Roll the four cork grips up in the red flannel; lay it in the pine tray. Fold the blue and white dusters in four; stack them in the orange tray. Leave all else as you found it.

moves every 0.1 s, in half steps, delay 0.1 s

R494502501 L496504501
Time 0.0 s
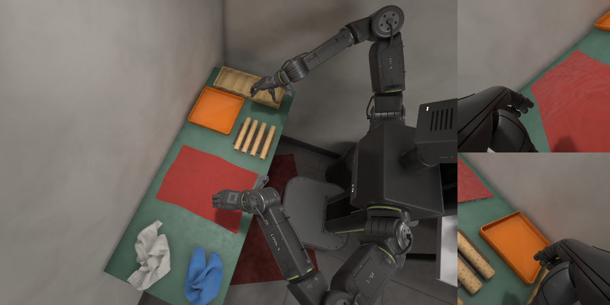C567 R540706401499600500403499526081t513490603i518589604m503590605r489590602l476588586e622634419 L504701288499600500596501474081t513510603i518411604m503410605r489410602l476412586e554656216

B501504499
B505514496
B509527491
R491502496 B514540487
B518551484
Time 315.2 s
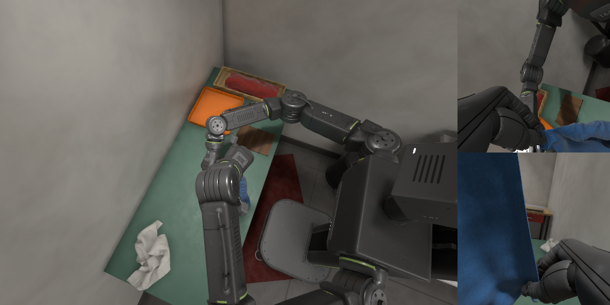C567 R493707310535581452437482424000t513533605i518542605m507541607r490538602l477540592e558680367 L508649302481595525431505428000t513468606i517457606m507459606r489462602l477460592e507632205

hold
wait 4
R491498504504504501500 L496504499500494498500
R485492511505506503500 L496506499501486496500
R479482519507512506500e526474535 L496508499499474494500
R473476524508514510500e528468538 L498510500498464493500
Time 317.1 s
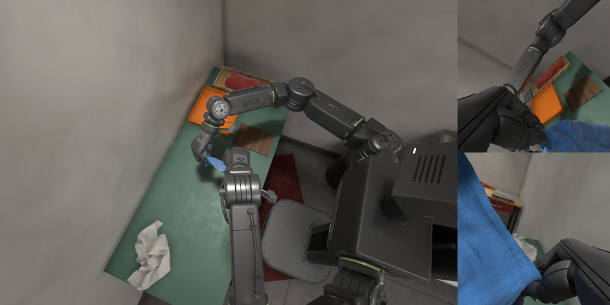C567 R481693323508592460423480439000t513533606i519541605m507541607r490538602l477540592e561668373 L509654303483598510487508401000t513467606i517457606m507459606r489462602l477460592e514622200

R472456536514520512500 L498516501502458490500
R476450539514522512500 L496514501504458491500
R477446542514522512500 L498516500504458493500
R477446542516522510500 L496516499504456493500
R477448542516522510500 L496518499504456493500
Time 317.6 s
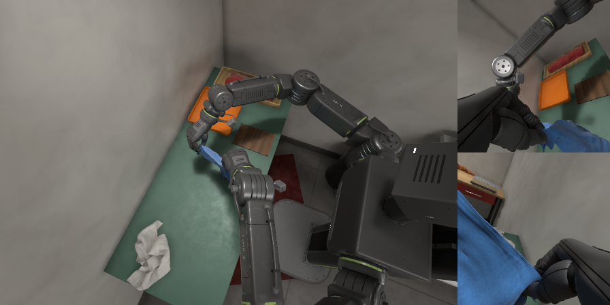C567 R476683330495595469417479449000t514533606i519541605m507541607r490538602l477540592e563660375 L509656303487599507518509402000t514467606i517457606m507459607r489462602l477460592e519615201

R477448542516524510500 L496516501504456491500e545444534
R477446542516524512500 L496516501506458491500
R478446540516522512500 L496516501506458491500
R478446540514522512500e535454519 L498516500504456493500e536458540
R478448538514522510500 L496516499504458493500e525468541
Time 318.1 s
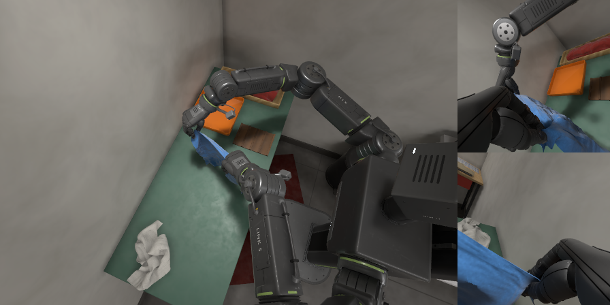C567 R472672340484597481411477460000t514533606i519541605m507541607r490538602l477540592e565653375 L509660304491599506547510412000t514467606i517456606m507459607r489462602l477460592e524608204

R479456534512520509500 L496516501504464493500e519474540
R483466527511516507500 L496512501503472495500
R487480518 L496508499503482497500
hold
hold
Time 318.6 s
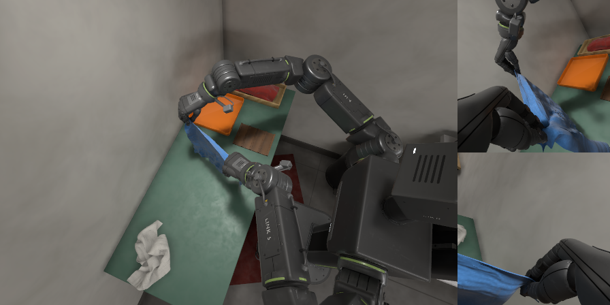C567 R469663346476597491408474470000t514532606i519541605m506540606r490538602l477540592e566646375 L509662304493600507567510426000t514467606i517456606m507458607r489462602l477460592e526605208

hold
hold
hold
B499498505
L499504498 B495494516
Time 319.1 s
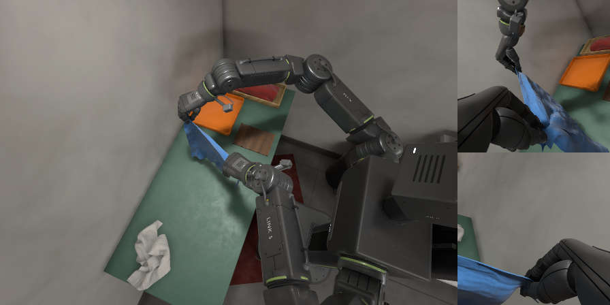C567 R469662347476597492408474471000t514532606i519541605m506540606r490538602l477540592e566645375 L509662304493599507568510428000t514467606i517456606m507458607r489462602l477460592e527605208

B490487533
B485481549
B482475562
B480471571
B478469575
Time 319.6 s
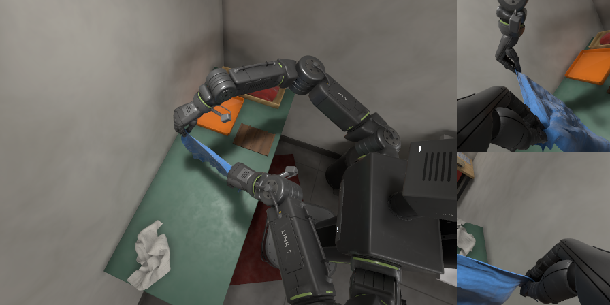C567 R467662332477597489412474459000t514532606i519541605m507540606r490538602l477540592e560645373 L512662295492599506577510437000t514467606i517456606m507458607r489462602l477460592e542605202

L494504499499500498500 B478470574
B480473568
B483478559
B486483547
L471512524 B491488532
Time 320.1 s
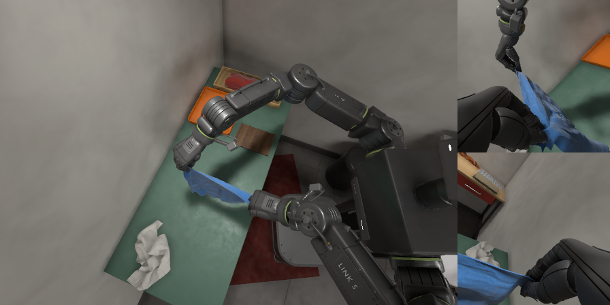C567 R472660302479597485426474438000t513532606i519541605m507540607r490538602l477540592e548646366 L525661277490599505590511458000t515467606i517456606m507458607r489462602l477460592e571606199

R472512514 B496493515
R484502498
R490496491
hold
R487498501500500500500
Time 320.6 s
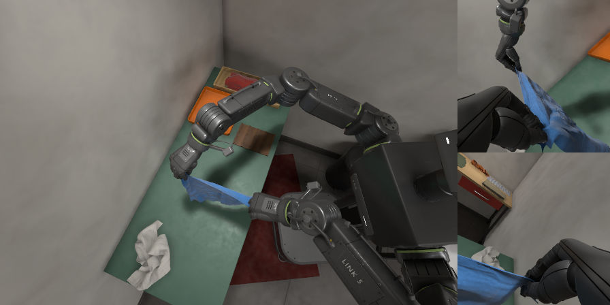C567 R470663298481597483429474434000t513532606i519541605m507540607r490538602l477540592e545647364 L524662276491600503593509463000t515467606i517456606m507458607r489462602l477460592e577606201

hold
hold
hold
hold
R492500498500500500500 L497504497500500500500
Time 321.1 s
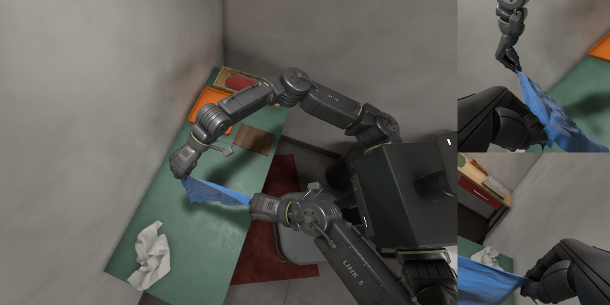C567 R470662298481597483429474435000t513532606i519541605m507540607r490538602l477540592e545647364 L524662276491600503592510463000t515467606i517456606m507458607r489462602l477460592e577606201

hold
hold
hold
R481506495 L489506495
R472514489 L480512489
